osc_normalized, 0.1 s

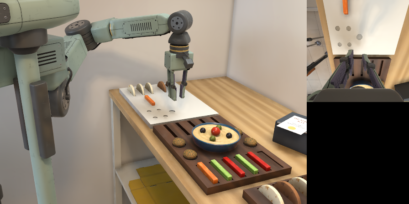R 650 -150 108, 0 0 -100, 85 -52 0, 24. Base. Camera -270 -729 517, 74 55 -38, 60 -80 2

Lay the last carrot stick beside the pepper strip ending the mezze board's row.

[0.047, 0.143, -0.003, 0.000, 0.000, 0.000, 0.59, 0.000, 0.000, 0.000]
